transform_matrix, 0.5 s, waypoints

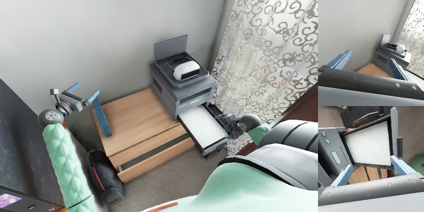R 389 -584 174, 50 0 -86, -86 0 -50, 110. L 787 12 405, 61 -79 -7, -79 -61 -2, 110. Camera 122 -40 961, 56 -29 -77, -46 -89 0
right matrix: -0.004 -0.865 0.502 0.389 -1.000 0.003 -0.003 -0.584 0.001 -0.502 -0.865 0.174; gripper: 0.110
left matrix: 0.028 -0.791 0.611 0.787 -0.069 -0.612 -0.788 0.012 0.997 -0.020 -0.072 0.405; gripper: 0.110

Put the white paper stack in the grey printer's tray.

right matrix: -0.005 -0.849 0.528 0.391 -1.000 0.003 -0.004 -0.585 0.002 -0.528 -0.849 0.182
left matrix: 0.028 -0.791 0.611 0.788 -0.068 -0.611 -0.788 0.010 0.997 -0.020 -0.071 0.404
